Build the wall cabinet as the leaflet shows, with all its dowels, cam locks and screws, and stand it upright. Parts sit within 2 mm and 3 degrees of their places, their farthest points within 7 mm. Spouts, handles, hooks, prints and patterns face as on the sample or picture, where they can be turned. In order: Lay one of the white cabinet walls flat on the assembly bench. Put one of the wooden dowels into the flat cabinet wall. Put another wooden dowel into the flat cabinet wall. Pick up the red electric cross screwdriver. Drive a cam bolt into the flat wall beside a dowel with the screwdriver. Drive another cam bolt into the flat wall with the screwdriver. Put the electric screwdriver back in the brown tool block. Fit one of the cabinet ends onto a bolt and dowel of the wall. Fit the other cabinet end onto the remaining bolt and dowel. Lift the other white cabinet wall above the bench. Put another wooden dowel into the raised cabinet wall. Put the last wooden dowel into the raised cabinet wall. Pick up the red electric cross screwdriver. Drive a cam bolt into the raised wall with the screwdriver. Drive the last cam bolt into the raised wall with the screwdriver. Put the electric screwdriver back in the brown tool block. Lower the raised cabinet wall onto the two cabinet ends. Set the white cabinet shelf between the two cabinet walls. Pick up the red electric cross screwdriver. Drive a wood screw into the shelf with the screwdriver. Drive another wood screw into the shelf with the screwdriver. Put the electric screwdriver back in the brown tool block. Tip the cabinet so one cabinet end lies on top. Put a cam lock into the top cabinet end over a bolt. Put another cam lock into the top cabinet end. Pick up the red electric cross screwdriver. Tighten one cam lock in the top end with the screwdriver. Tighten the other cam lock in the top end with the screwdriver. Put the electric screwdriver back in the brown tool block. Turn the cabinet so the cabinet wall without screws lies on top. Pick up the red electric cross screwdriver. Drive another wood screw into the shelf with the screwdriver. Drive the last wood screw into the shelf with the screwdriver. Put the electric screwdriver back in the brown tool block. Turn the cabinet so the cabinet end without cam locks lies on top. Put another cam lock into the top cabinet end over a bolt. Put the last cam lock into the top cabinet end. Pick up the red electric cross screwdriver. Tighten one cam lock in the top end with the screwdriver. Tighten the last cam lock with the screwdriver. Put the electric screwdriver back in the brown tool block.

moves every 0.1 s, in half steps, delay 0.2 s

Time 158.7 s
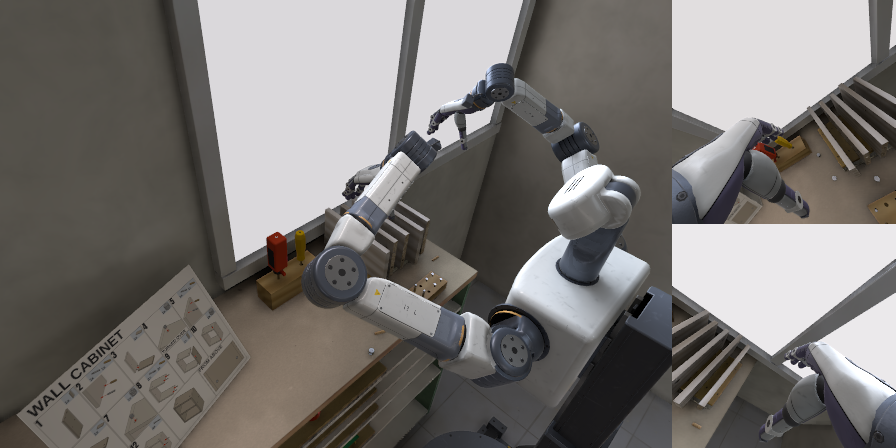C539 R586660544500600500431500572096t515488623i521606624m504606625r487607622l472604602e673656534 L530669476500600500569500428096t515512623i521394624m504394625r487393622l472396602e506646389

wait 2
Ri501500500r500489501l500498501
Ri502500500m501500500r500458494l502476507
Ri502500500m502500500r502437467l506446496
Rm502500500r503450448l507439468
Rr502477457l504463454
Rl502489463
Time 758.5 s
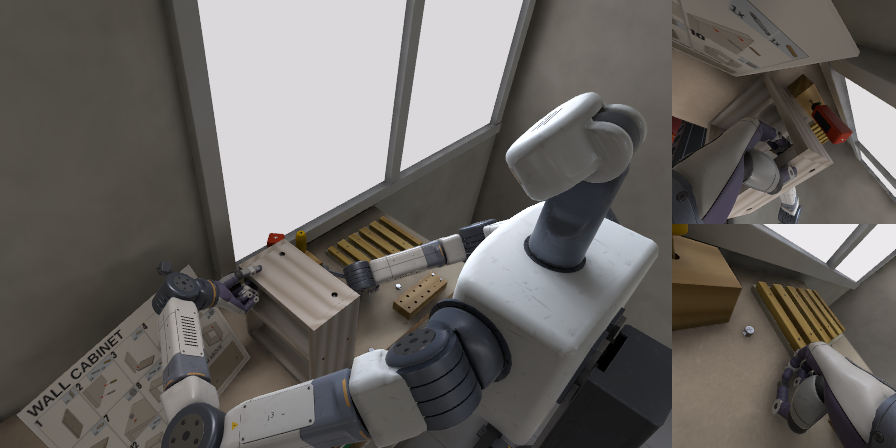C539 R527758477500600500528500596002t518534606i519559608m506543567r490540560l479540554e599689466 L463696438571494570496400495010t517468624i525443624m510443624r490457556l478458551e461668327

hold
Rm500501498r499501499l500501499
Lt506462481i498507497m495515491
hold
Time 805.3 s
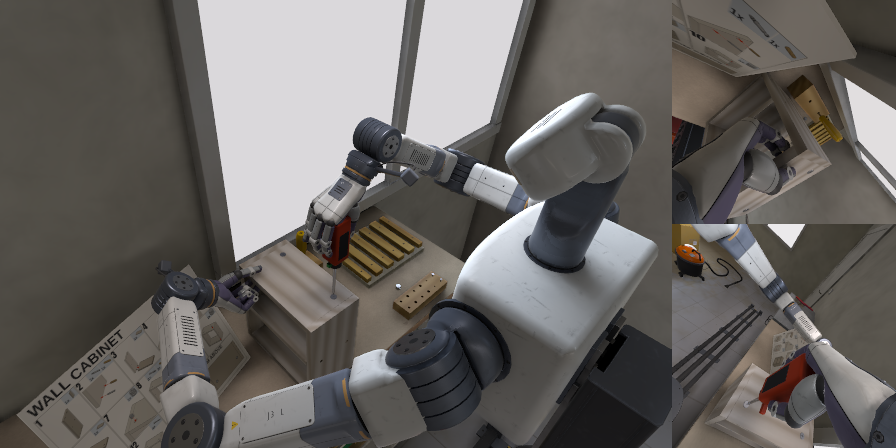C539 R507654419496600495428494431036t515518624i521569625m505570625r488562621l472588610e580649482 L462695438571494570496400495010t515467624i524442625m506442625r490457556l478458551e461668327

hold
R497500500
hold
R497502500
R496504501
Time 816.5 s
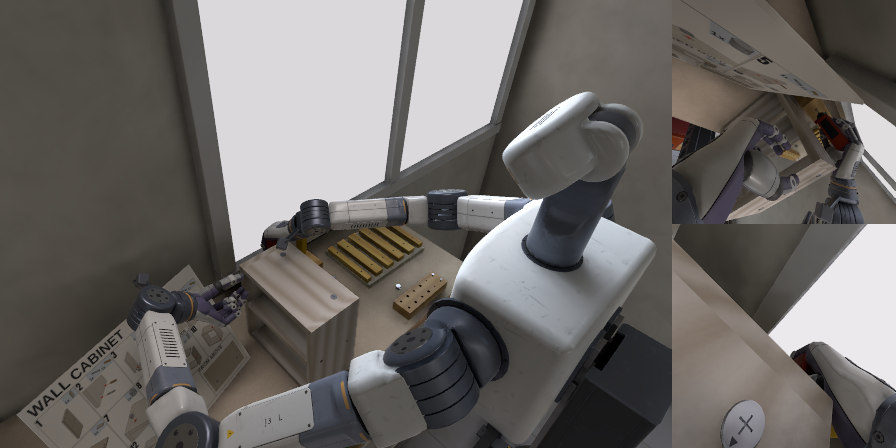C539 R468719477494600504417493556036t514518624i521569625m504570625r487562622l472588610e575669471 L453696429571494570496400496037t515479625i523427626m506428625r490460566l478461559e461666322

R502500499t501517497i499488497m500491497
Rt499500500i499500500m499500500r499500500l499500500
Rt500498500i500502500m500502500r500502500l500502499
Rt500496500i500504500m500504500r500505500l500504499
Rt500491500i501511500m500511500r500513500l500507498
Rt500490500i500514499m500514499r500522500l500511496
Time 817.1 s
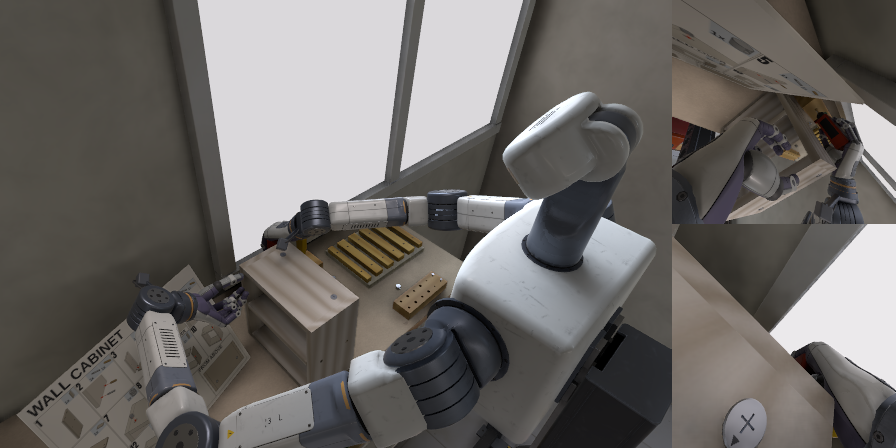C539 R469719477494600504417493556040t515516624i520571626m503572626r487562622l472587610e575669471 L453696429571494570496400496037t515479625i523427626m506428625r490460566l478461559e461667322

Rt500493500m500509499r501519499l500506498
Rt501500500i500503500m501502500r501510500l500501500
Rt500503500r500502500l500495502
Rr500499500l501493502
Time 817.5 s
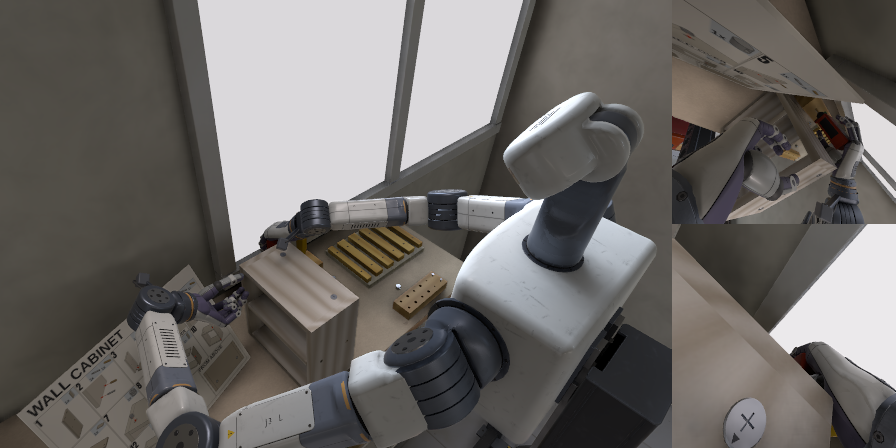C539 R469719477494600504417493556062t515507624i521584625m504585625r487583622l472596607e575669471 L453696429571494570496400496037t515479625i523427626m506428625r490460566l478461559e461667322

Ri500499500l500495501
Rr500499500
Rl499500499
R500496500 L502500499501500502500
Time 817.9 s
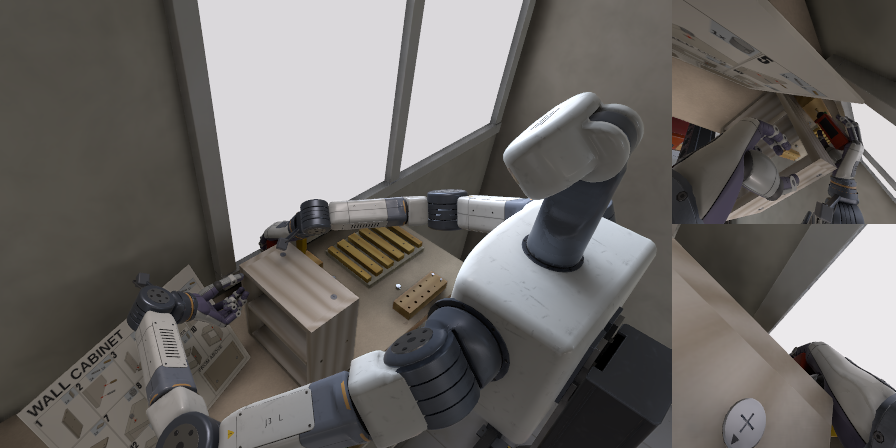C539 R469719477495600504417493556059t515510624i521584625m504583626r488584621l473587610e575669471 L453696429571494570496400496037t515479625i523427626m506428625r490460566l478461559e461667322

R500468500l500501499 L513502487512500511500
R498434501l499503499 L525506474524500522500
R500400500 L534508466529500528500
R506388501498500501500 L536506465530500530500
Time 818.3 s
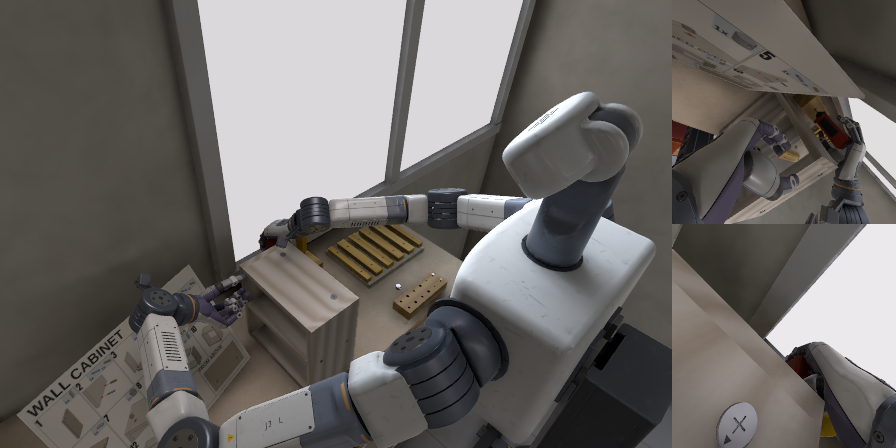C539 R469716477495600504417494556058t515510624i521583625m504583626r488584621l473583611e575668471 L455697428572494569500400491037t515479625i523427626m506428625r490460566l478461559e461667320

R526394512490500506500e525462536 L534506466532502528500
R549414527481502511500e558476545 L533506467532502528500
R575436539473502517500e593494550 L534508469531500528500
R586450540468502524500 L534506469530500530500
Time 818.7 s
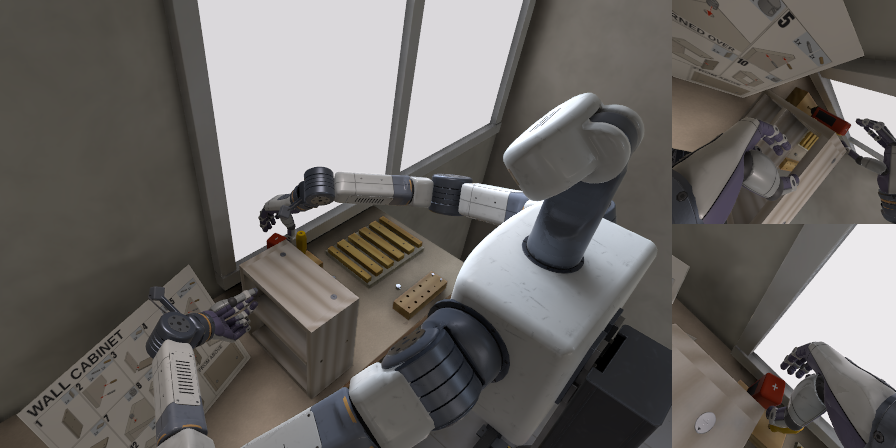C539 R471695478492600500417493556058t515510624i521583625m504583626r488584621l473583611e576661476 L461698421573494568520406471037t515479625i523427626m506427625r490460566l478461559e465668307

R589466525465502524500 L536508468529500528500
R583478503465504524500 L534506466530500530500
R573496473465502524500 L533508465532500528500
R564510449465502524500 L530508464532502528500
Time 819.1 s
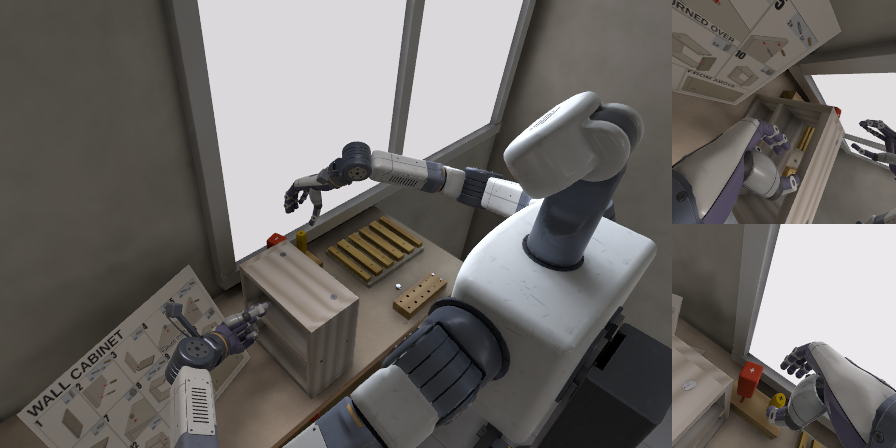C539 R487686483477595479419493559058t515510624i521583625m504583626r488584621l473583611e596662484 L468699415574495567537420453037t515479625i523427626m506427625r490460566l478461559e470668295

R556522430465502524500 L531508466530502527500
R553528417465502524500 L533508467531500528500
R554532411465502524500e584544469 L536508468531500528500e557532465
R554532408465502524500 L536508468531500528500e565538469
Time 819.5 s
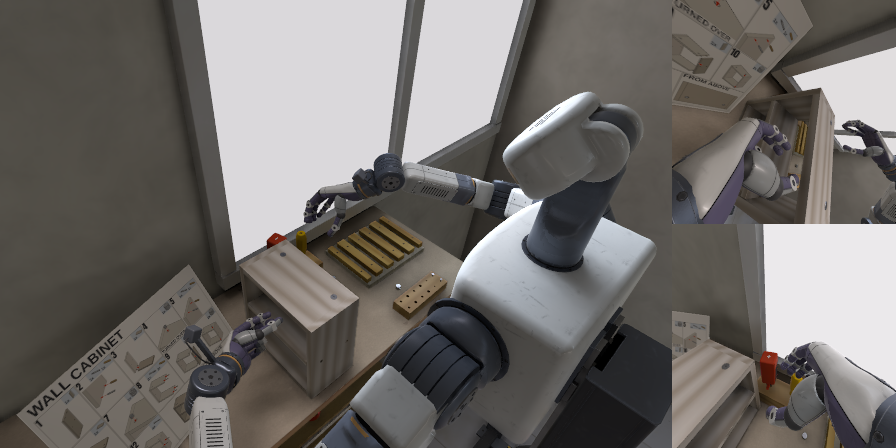C539 R499687472461583459422494562058t515510624i521583625m504583626r488584621l473583611e615670483 L475701408576496565550440438037t515479625i523427626m506427625r490460566l478461559e478671286

R554532408465504524500 L534506466530502530500e572544474
R552532410465502524500 L533508467530502530500e581550479
R552532410467502523500 L533508467532500528500e585550486
R552532410465502524500 L533508467532500528500e587548492
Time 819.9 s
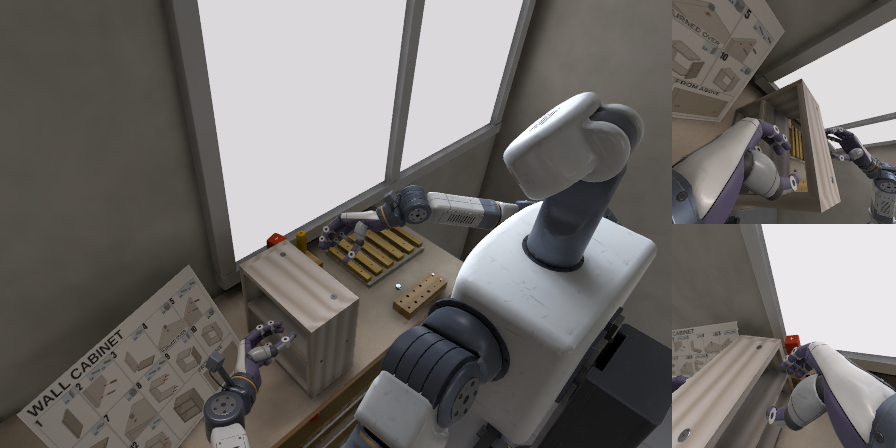C539 R509693453448564443424496565058t515510624i521583625m504583626r488584621l473583611e632679476 L481702401576498564560465428037t515479625i523427626m506427625r490460566l478461559e491678279

R552532410466502525500 L533506467530500527500
R551532411468502524500 L530506470526502525500
R541526424473502520500 L520504481517500517500
R529520444479502512500
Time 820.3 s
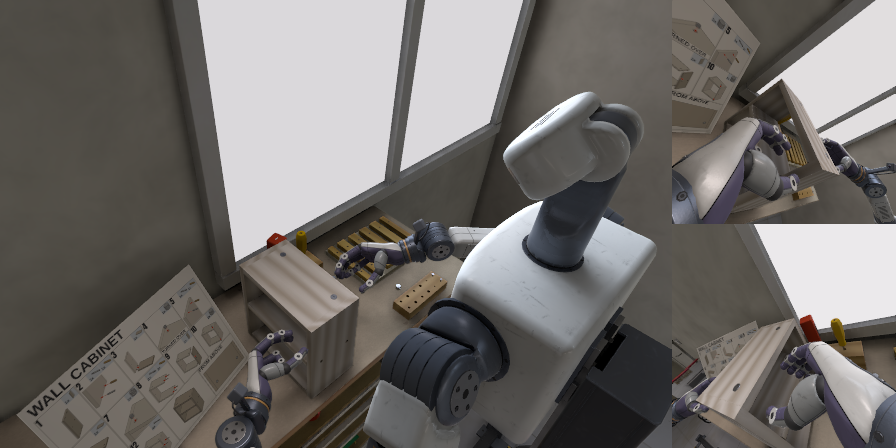C539 R519698435438540432425498567058t515510624i521583625m504583626r488584621l473583611e647687463 L488704395577499564564493424037t515479625i523427626m506427625r490460566l478461559e507687277

R514512470488500507500
hold
hold
hold
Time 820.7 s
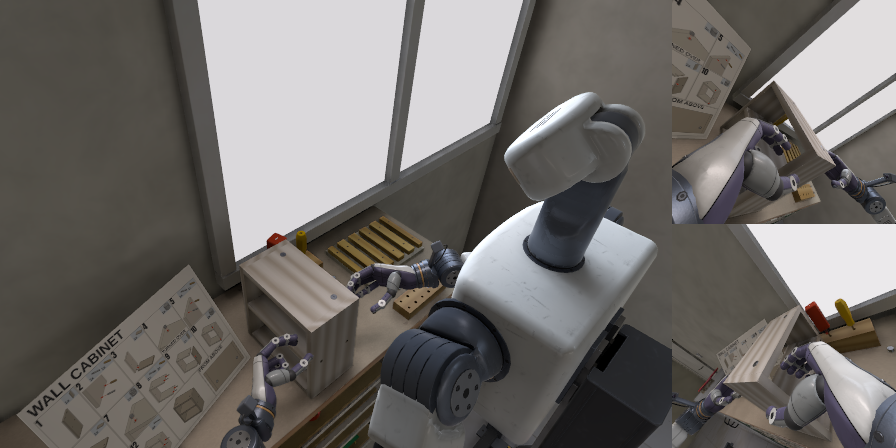C539 R524701425435526429426500567058t515510624i521583625m504583626r488584621l473583611e655691452 L489704393576500564564500424037t515479625i523427626m506427625r490460566l478461559e514690277

hold
Rt500513500i500488500m500488500r500488500l499496498 Lt500494500i500506500m500504501
hold
R500500500t500512500i500488500m500487499r500488500l500496498 Lt500494500i500506500m500505500
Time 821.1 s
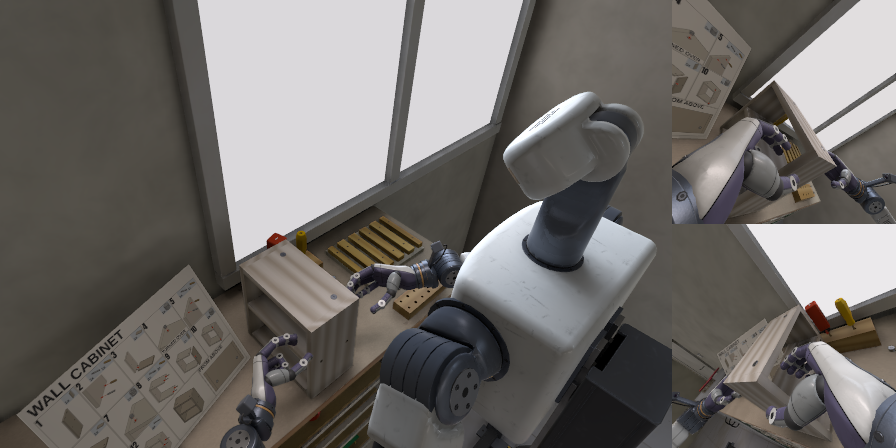C539 R524701426435526428426500567058t515510624i521583625m504583626r488583621l473583611e655691452 L489704393577500564564500423036t515479625i523428626m506428625r490460566l478461559e513690277

Rt500509500m500494500r500495500l500492499 Lt500495499i500503499
Rt500502500i500495500m500495500r500495500l500490500 Lt501488497i500507498m500506498r500500498l501500498
Rt500502500i500496500r500496500l500495500 Lt499500500i501500500m500502500r500500501l501500500
Rt501502500i500498500l500496500 Lt500503501i500498501r500500501
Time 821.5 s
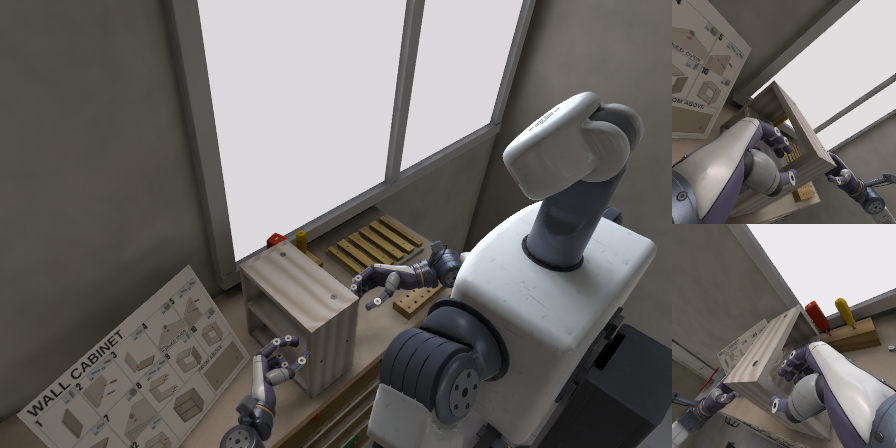C539 R524701426435526428426500567029t515525624i521569625m504569625r488570622l472574609e655691452 L489704393577500564564500423022t515471624i523435625m506433625r490460566l478461559e513690277

Rt501514496i500493498m500496498 Li500497501
Rt501503499i500497499m500498499
Rt501511497i500493498m500496499 Lt500501500
Rt500498501i500501501m500501501
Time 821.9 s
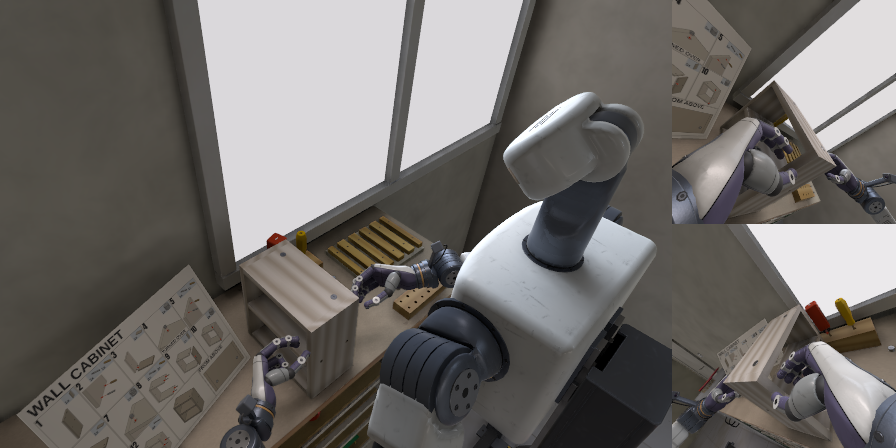C539 R524701426435526428426500567016t515533623i521563624m504565624r488566622l472569609e655691452 L489704393577500564564500423022t515472625i524435626m506435625r490460566l479461559e513690277

Rt500506499i500498500m500499500
R489504491t499492503i500505502m500503501 L511500509
R475510474t499493502i500504501 L529500525500502500500
R466514463 L538500533
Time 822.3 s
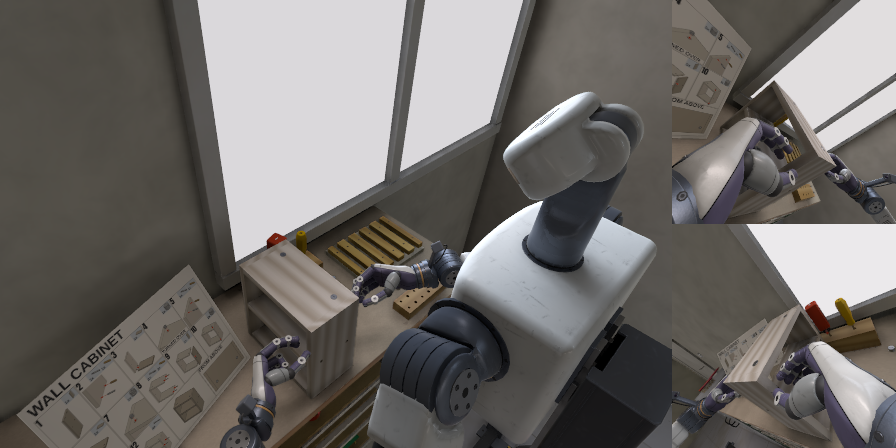C539 R524701425435526428426500567012t516536622i521561624m504564625r488566622l472568609e655691452 L489704393577500564564500423022t515472625i524435626m506435625r490460566l479461559e513690277

R470512467 L533500527
R478510477 L525500521
R484506484 L518500516
R491504489 L512500511
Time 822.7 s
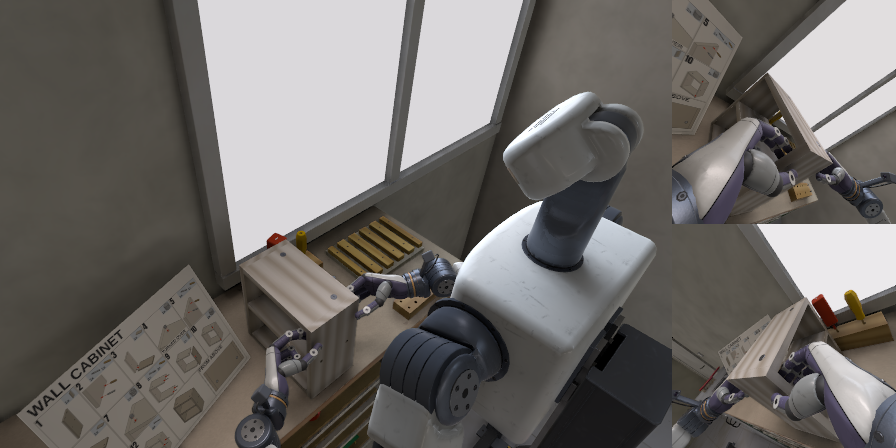C539 R518703419435526428426500567023t515528624i521566626m504566625r488566622l472568609e650697446 L496704398577500564564500423022t515472625i524435626m506435625r490460566l479461559e514692279

hold
R499502498
hold
hold
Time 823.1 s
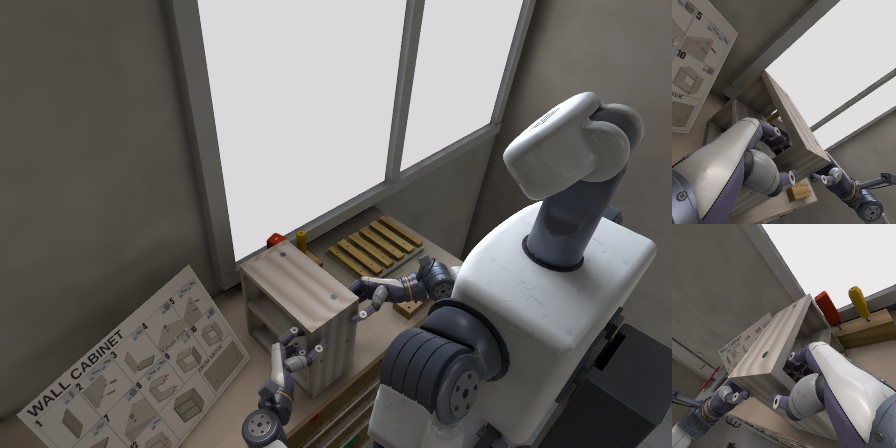C539 R516704417435526428426500567023t515528624i521566626m504566625r488566622l472568609e648700443 L498704400577500564564500423022t515472625i524435626m506435625r490460566l479461559e515693280

Rt500506500i500494500m500495500r500495500l500495500 Lt500494500i500505500m500505500
hold
Ri500494500m500495500r500495500l500495500 Li500506500m500505500
Rt500505500i500499500m500495500r500495500l500495500 Lt500497500i500506500m500505500
Rt501506498i500495498m500498499r500493500l500494500 L502500499t500493498i499504499m500503499
Rt502519493i499488496m500496498r500495499 Lt502479492i498509496m500509495r500500497l500500498
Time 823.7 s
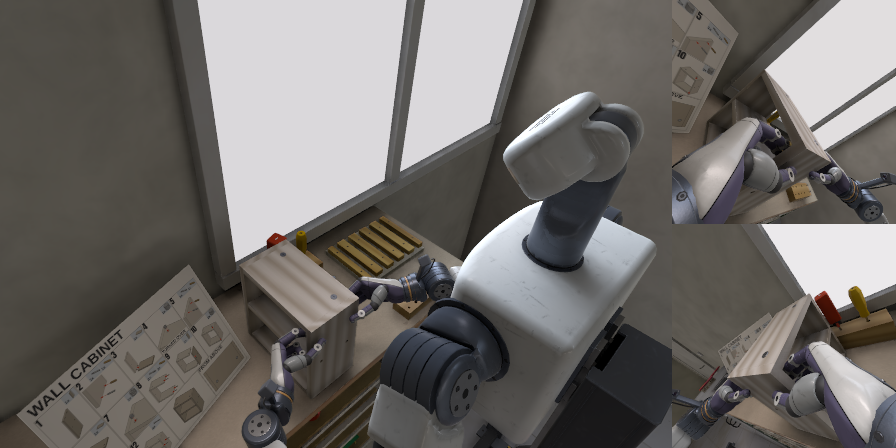C539 R516704418435526428426500567014t515532625i521561626m504562626r488562622l472563609e647700443 L498704400577500564564500423014t515468625i524439626m506439626r490460566l479461559e515693280

Rt504532485i499482493m500492496r500495498 Lt504467485i497515493m499514492
Rt505535483i499481492m500491496r501494497l501498500 Lt504465483i497518492m499517491r500500497l500500497
Rt505535483i499480492m500491496 Lr500500497
Rl501497499 Lr500500497l501499498
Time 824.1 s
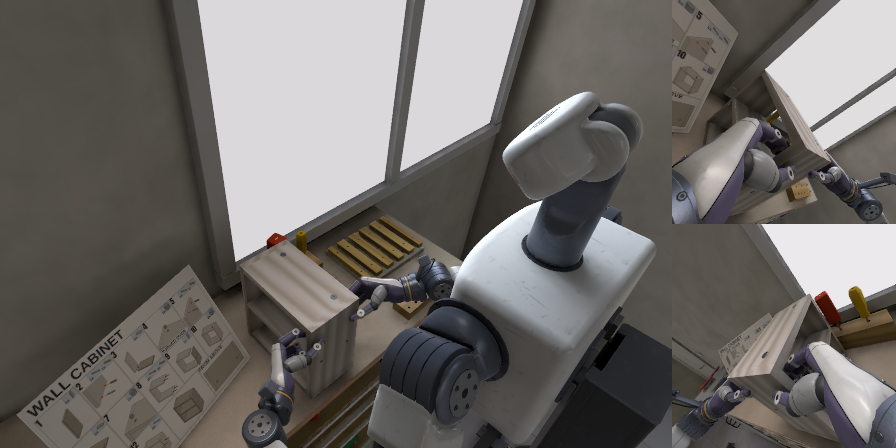C539 R516704418435526428426500567011t515534624i521560625m504560625r487559622l472558609e647700443 L498704400577500564564500423010t515466624i524440625m506440625r490460564l479461558e515693280

Lm499517491r500500497l501499498
Rr500495498 Lr500500497l500499498
hold
Lr500499497l500500498
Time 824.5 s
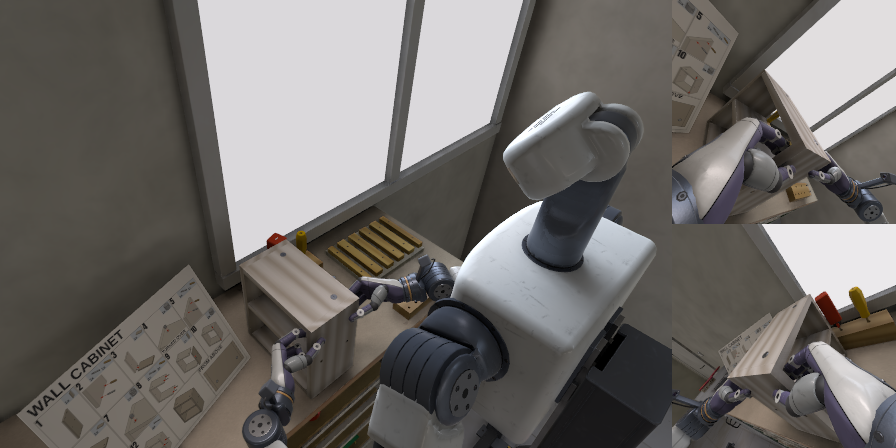C539 R516704417435526428426500567010t515534624i519559625m504560625r488559622l472558609e647700443 L498704400577500564564500423010t515465624i524440625m506440625r490460561l479460555e515693280

R502488499495500494500 L500488497496500495500
R503466497487500487500 L502466496488500489500l500499498
R506444498480502483500 L506446495483500483500e440440462
R507436496478502480500 L508436494481500480500r499499499e424426462
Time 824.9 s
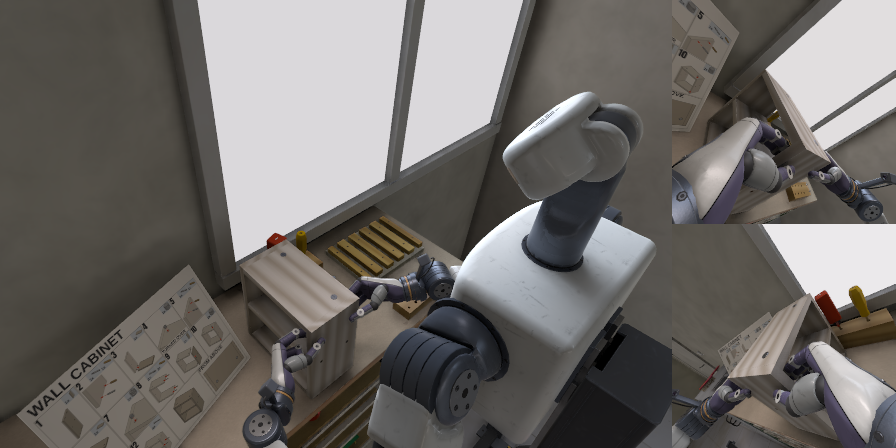C539 R516703417436526428426503567010t514534624i519559625m504560625r487559622l472558609e647700444 L498703400577500564564497423010t514465624i523440625m505440625r490459557l479459553e515692279

R506438498478500480500 L506438495479500478500e421420467
R501442502478500480500 L502442499479500478500
R498448507478500480500 L500448503478500480500r500498499l500500499
R496454508478500480500 L497454505478500480500
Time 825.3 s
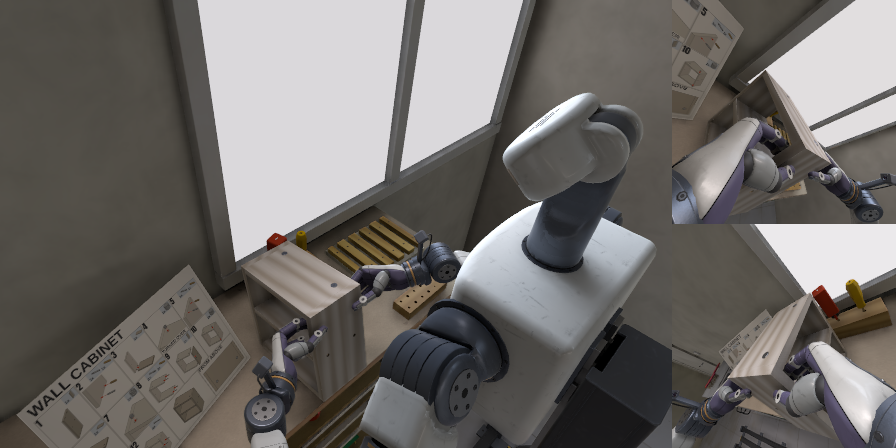C539 R517692417439524425428522566010t514534624i519559625m504560625r487559622l471558609e644701443 L499692399577498564562478425010t514465624i523440625m505440625r490458556l478458552e502680272

R495458509478500480500 L495458507478502480500
R493460511478500480500 L495460509479502478500
R490462513478500480500 L492462512481502480500
R488466517479500478500 L490466513481500480500
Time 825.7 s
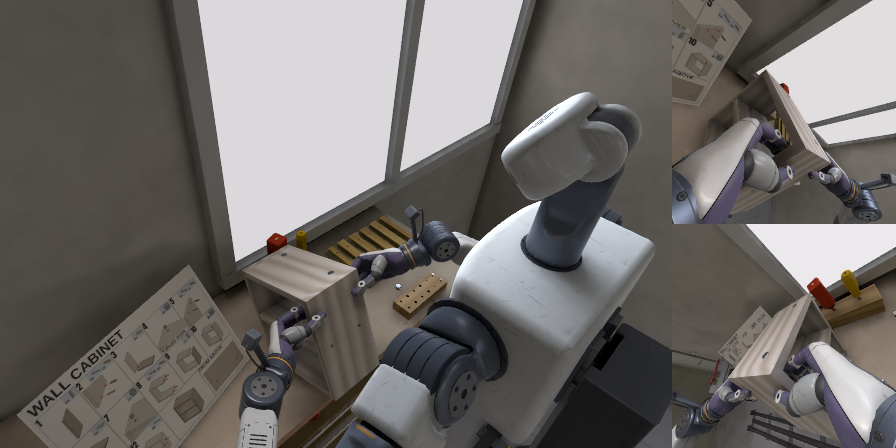C539 R516683418442521421432541561010t514534624i519559625m504560625r487559622l471558609e636702447 L498683401577497564558459430010t514465624i523440625m505440625r490457556l478458551e486662271

R485470520478500477500t505534483r501494498l500498500 L486470517478500480500
R484474521476500478500 L484474518478500480500
R482474523478500480500 L481474518478500480500
R483478520478500480500l501497499 L483478517479500481500
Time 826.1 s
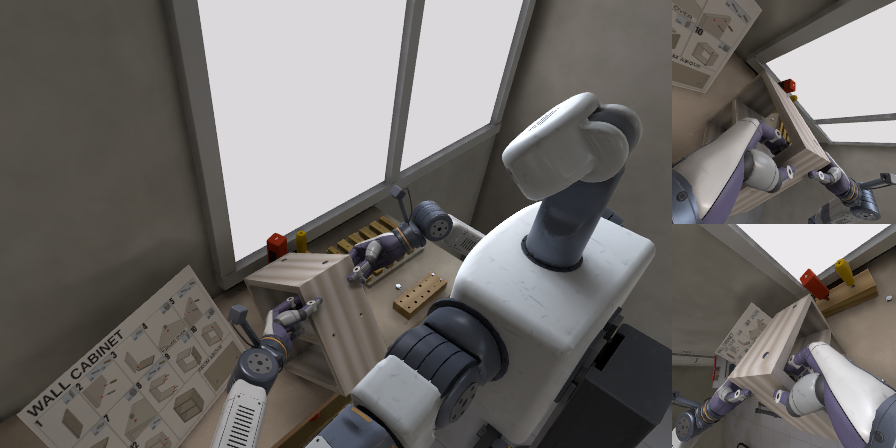C539 R514677421444517419439559554010t514535624i519559626m504560625r487559622l471558609e627700453 L496677404576496565551441437010t515465624i523440625m505440625r490457556l478458551e474648276

R490484513479500478500 L489482512479500481500i497520492
R501488504479500481500t503532484i501477490r501494498 L500486503481498480500
R510492497480498483500 L510490494481498480500
R515496493482498484500t501530485i500475489l501500500 L515494490483500483500t501468485i496523491
